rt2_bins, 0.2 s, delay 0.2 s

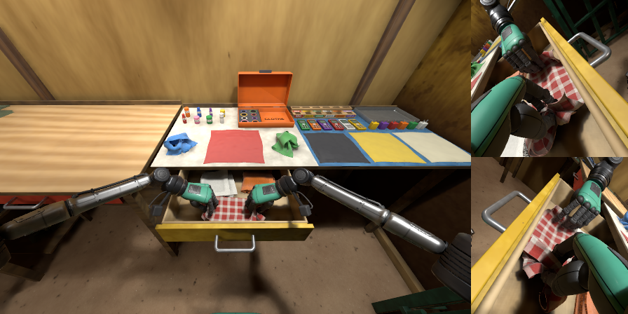R 473 -77 716, 0 16 -99, 0 99 16, 0, tips 16 44 122, 21 59 125, 4 59 125, -13 53 121, -28 55 109. L 475 102 716, 0 -19 -98, 0 98 -19, 0, tips 15 -45 121, 28 -52 125, 4 -55 126, -12 -48 122, -28 -50 109. Base. Head 0 32. Camera 165 0 1260, 75 0 -66, 0 -100 0

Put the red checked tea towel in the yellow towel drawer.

0 129 128 125 127 128 128 255 128 128 128 128 128 128 128 128 128 128 128 128 128 128 128 128 128 126 129 128 128 255 128 128 128 128 128 128 128 128 128 128 128 128 128 128 128 128 128 128 128 128
